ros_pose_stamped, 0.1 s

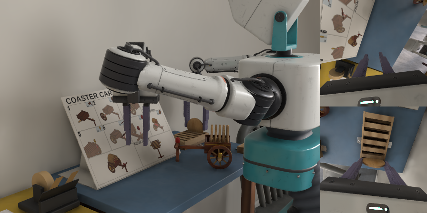R 547 -278 59, 0 0 -100, 100 0 0, 80. L 400 250 148, 0 0 -100, -86 -51 0, 40. Camera -361 1077 492, 62 -76 -21, -78 -63 -1
right_pose: {position: {x: 0.5465, y: -0.2781, z: 0.0592}, orientation: {x: 0.707, y: 0.707, z: 0.000, w: 0.001}}
right_gripper: {position: 0.0798}
left_pose: {position: {x: 0.3999, y: 0.2502, z: 0.1481}, orientation: {x: 0.868, y: -0.496, z: 0.002, w: 0.000}}
left_gripper: {position: 0.0398}

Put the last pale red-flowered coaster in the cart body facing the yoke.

right_pose: {position: {x: 0.5465, y: -0.2781, z: 0.0662}, orientation: {x: 0.707, y: 0.707, z: 0.001, w: 0.000}}
right_gripper: {position: 0.0668}
